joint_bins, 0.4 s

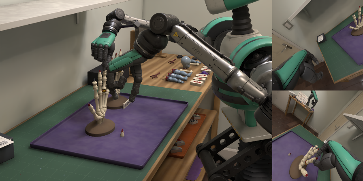R joints 88 69 -63 102 118 -67 -38, 515 -213 245, 5 18 -98, 38 91 18, 1, tips 15 34 124, 16 57 126, 6 44 67, -10 41 60, -21 41 54. L joints 69 82 -29 120 91 -82 17, 459 300 304, 0 -1 -100, -94 34 0, 16, tips 15 -25 125, 15 -68 125, 7 -44 74, -10 -41 66, -22 -39 60. Torso joints 194. Base. Camera 489 1299 644, -6 -95 -31, -100 5 3

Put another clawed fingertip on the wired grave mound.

128 128 128 128 128 128 128 17 128 125 128 127 132 128 128 128 128 128 128 128 128 128 128 128 128 128 128 128 128 128 42 128 128 128 128 128 128 128 128 128 128 128 128 128 128 128 128 128 128 128
